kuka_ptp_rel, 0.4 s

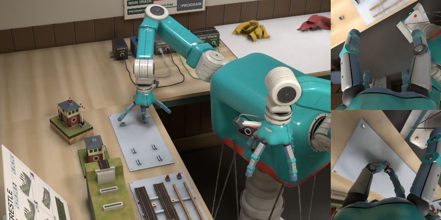R joints 108 108 -103 142 99 -76 -19, 300 -372 827, 0 0 -100, 35 94 0, 7, tips 0 -7 124, 96 0 109, 0 13 125, -96 0 108. L joints 156 75 -120 86 -45 105 -56, 412 325 1132, 0 0 -100, 0 -100 0, 126, tips 0 73 123, 73 0 123, 0 -73 123, -73 0 123. Torso joints 278. Base. Camera 1197 927 1919, -51 -66 -56, -80 60 1

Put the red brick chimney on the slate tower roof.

R: PTP_REL {A1 0.40, A2 0.09, A3 0.44, A4 0.01, A5 0.63, A6 -0.55, A7 0.02}
R: GRIP(0.0)
R: SET_thumb({thumb_x 0.0, thumb_y 9.7, thumb_z -5.4})
R: SET_index({index_x -6.5, index_y 0.0, index_z 5.5})
R: SET_middle({middle_x 0.0, middle_y -10.2, middle_z -6.9})
R: SET_ring({ring_x 5.4, ring_y 0.0, ring_z 4.8})
